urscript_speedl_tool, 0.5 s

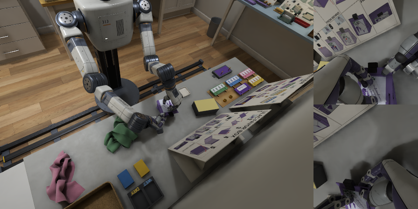R 122 753 430, 58 17 80, 13 94 -30, 0, tips 15 38 124, 23 52 125, 7 52 125, -10 43 56, -22 42 51. L 151 731 478, -10 99 12, -78 -15 61, 23, tips 16 -11 125, 23 -49 125, 6 -50 125, -10 -43 56, -22 -42 51. Base. Camera 802, 9 83 55, 99 -11 0

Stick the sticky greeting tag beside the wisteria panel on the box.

speedl(in_tool([0.002, -0.038, 0.004, -0.24, -0.08, -0.33]), a=5) # right
rq_move(255) # right
set_thumb([0.000, 0.000, 0.000]) # right
set_index([0.000, 0.000, 0.000]) # right
set_middle([0.000, 0.000, 0.000]) # right
set_ring([0.000, 0.000, 0.000]) # right
set_little([0.000, 0.000, 0.000]) # right
speedl(in_tool([-0.061, 0.024, -0.082, 0.25, 0.01, -0.01]), a=5) # left
rq_move(193) # left
set_thumb([0.000, 0.000, 0.000]) # left
set_index([0.000, 0.000, 0.000]) # left
set_middle([0.000, 0.000, 0.000]) # left
set_ring([0.000, 0.000, 0.000]) # left
set_little([0.000, 0.000, 0.000]) # left
set_base([0.000, 0.000, 0.000])
